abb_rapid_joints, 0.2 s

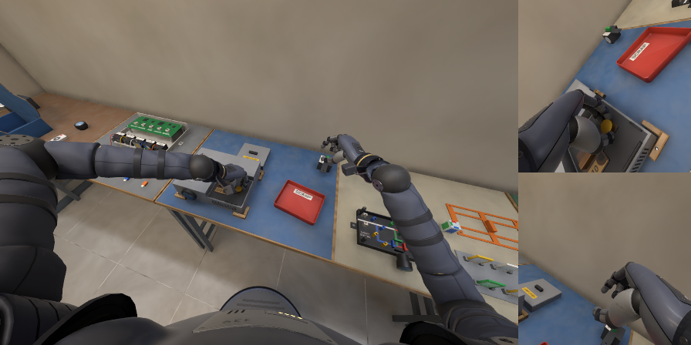R joints 14 37 -13 121 31 -47 34, 574 -185 223, 49 41 -77, 84 2 55, 16, tips 15 25 125, 15 68 126, 6 44 75, -10 40 66, -22 39 59. L joints 87 46 -114 113 48 -38 49, 498 112 81, 0 0 -100, -77 64 0, 17, tips 14 -31 124, 24 -63 125, 6 -63 125, -10 -43 56, -22 -42 51. Torso joints 775. Base. Head 4 50. Camera 127 6 632, 64 5 -77, 7 -100 0
T_ROB_R: MoveAbsJ [14.0,36.9,-13.3,121.2,30.5,-47.1,34.0], vmax, fine, tool0;
T_ROB_R: g_MoveTo 16.0;
T_ROB_R: Set_thumb [15.2,24.7,124.7];
T_ROB_R: Set_index [15.4,67.7,125.6];
T_ROB_R: Set_middle [6.0,43.7,74.6];
T_ROB_R: Set_ring [-9.8,40.2,66.2];
T_ROB_R: Set_little [-21.6,39.2,59.3];
T_ROB_L: MoveAbsJ [86.6,45.9,-114.0,112.6,47.5,-37.5,48.7], vmax, fine, tool0;
T_ROB_L: g_MoveTo 17.1;
T_ROB_L: Set_thumb [14.4,-30.6,124.1];
T_ROB_L: Set_index [23.9,-62.7,125.0];
T_ROB_L: Set_middle [6.3,-62.7,125.1];
T_ROB_L: Set_ring [-9.8,-43.4,55.6];
T_ROB_L: Set_little [-21.6,-41.5,51.0];
Set_torso [774.9];
Set_base [0.0,0.0,0.0];
Set_head [4.2,50.2];

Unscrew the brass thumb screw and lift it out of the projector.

T_ROB_R: MoveAbsJ [14.0,37.0,-13.3,121.2,30.6,-47.0,34.0], vmax, fine, tool0;
T_ROB_R: Set_thumb [15.3,24.5,124.6];
T_ROB_R: Set_index [15.5,68.0,125.6];
T_ROB_R: Set_middle [6.0,43.6,74.6];
T_ROB_R: Set_ring [-9.8,40.2,66.4];
T_ROB_R: Set_little [-21.4,39.2,59.3];
T_ROB_L: MoveAbsJ [80.8,43.4,-107.8,116.4,34.8,-57.4,76.4], vmax, fine, tool0;
T_ROB_L: g_MoveTo 2.4;
T_ROB_L: Set_thumb [16.9,-44.7,119.9];
T_ROB_L: Set_index [22.6,-55.9,122.9];
T_ROB_L: Set_middle [5.9,-55.4,122.6];
T_ROB_L: Set_ring [-9.9,-42.9,55.6];
T_ROB_L: Set_little [-20.9,-40.7,51.8];
